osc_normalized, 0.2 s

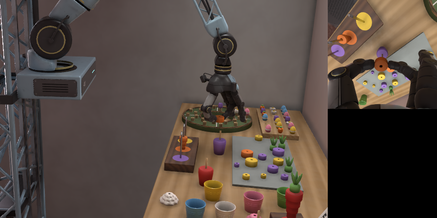R 651 46 133, 0 0 -100, 79 62 1, 31, tips 0 -31 158, 30 104 173, 0 23 160, -30 95 176. Base. Camera 415 -1494 636, 2 96 -29, 100 -1 3

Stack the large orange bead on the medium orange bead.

[-0.217, -0.078, 0.047, 0.003, 0.007, -0.526, 0.79, 0.000, 0.000, 0.000, 0.000, -0.014, 0.006, 0.000, 0.000, 0.000, 0.000, 0.000, 0.000, 0.000, 0.000, 0.000]
